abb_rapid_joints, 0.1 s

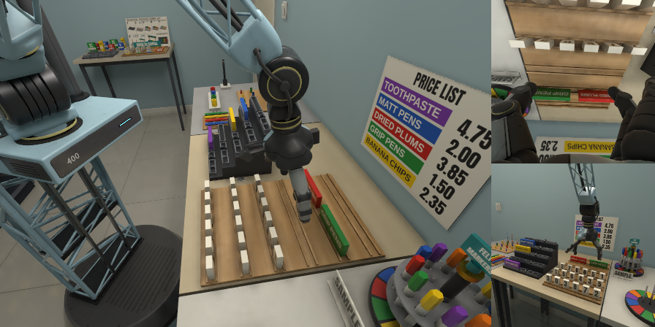R joints 19 35 25 108 -19 32 -98, 732 24 124, 15 7 -99, -41 91 0, 134, tips 0 -80 176, 30 124 157, 0 77 178, -30 122 159. Torso joints 545. Base. Camera 748 -404 525, -24 76 -61, 96 27 -3
MoveAbsJ [19.3,34.7,25.4,108.1,-19.1,32.4,-98.1], vmax, fine, tool0;
g_MoveTo 133.7;
Set_thumb [0.0,-79.6,175.6];
Set_index [30.3,124.2,157.4];
Set_middle [0.0,77.5,177.9];
Set_ring [-30.3,122.4,159.0];
Set_torso [545.1];
Set_base [0.0,0.0,0.0];

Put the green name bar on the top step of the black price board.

MoveAbsJ [19.2,39.3,25.1,100.8,-19.9,33.8,-99.4], vmax, fine, tool0;
Set_thumb [0.0,-79.6,175.4];
Set_index [30.3,124.5,157.1];
Set_middle [0.0,77.9,178.0];
Set_ring [-30.3,125.1,156.4];
Set_base [-0.2,0.0,0.0];
